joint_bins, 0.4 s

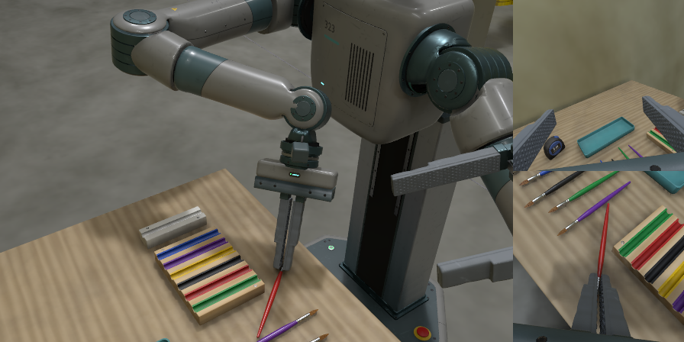R joints 94 -7 -96 117 -121 80 88, 435 225 869, 39 33 -86, 65 -76 0, 5. L joints 15 54 56 127 -83 89 -3, 455 487 1165, 87 -44 -22, -46 -89 -4, 128. Torso joints 600. Camera 818 734 1536, -44 -67 -60, -84 54 0

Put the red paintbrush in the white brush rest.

132 129 133 129 133 130 127 0 128 128 128 128 128 128 128 255 128
